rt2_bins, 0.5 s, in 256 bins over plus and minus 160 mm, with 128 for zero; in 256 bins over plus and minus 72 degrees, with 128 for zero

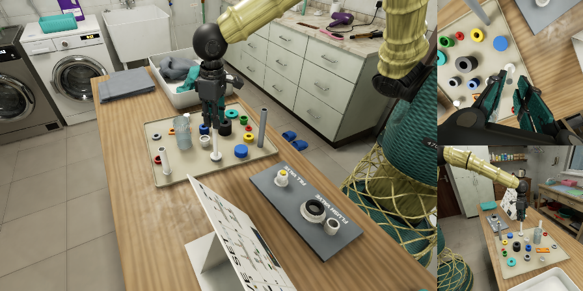R 760 -451 180, 0 0 -100, 86 50 0, 25. Camera 1102 39 612, -43 -60 -67, -79 61 -3

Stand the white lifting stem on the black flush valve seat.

0 128 128 112 128 128 128 199
